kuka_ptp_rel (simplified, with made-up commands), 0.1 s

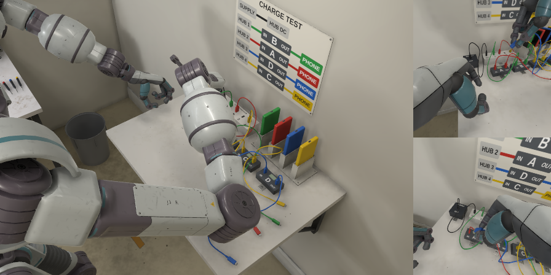R joints 67 19 -66 100 30 -77 79, 696 150 979, -3 34 -94, 100 -3 -4, 2, tips 27 40 153, 24 71 155, 9 54 83. L joints 93 73 -117 110 41 -14 81, 600 306 879, 0 -50 -87, -100 0 0, 13, tips 24 -35 133, 26 -81 135, 9 -54 93. Torso joints 543. Base. Camera 73 -696 1882, 41 55 -73, 80 -60 0

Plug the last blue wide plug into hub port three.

R: PTP_REL {A1 2.13, A2 -1.12, A3 -1.08, A4 -3.26, A5 0.30, A6 -1.48, A7 -3.10}
R: GRIP(0.0)
L: PTP_REL {A1 -2.55, A2 2.00, A3 3.15, A4 2.45, A5 -5.44, A6 -1.74, A7 1.98}
L: GRIP(13.1)
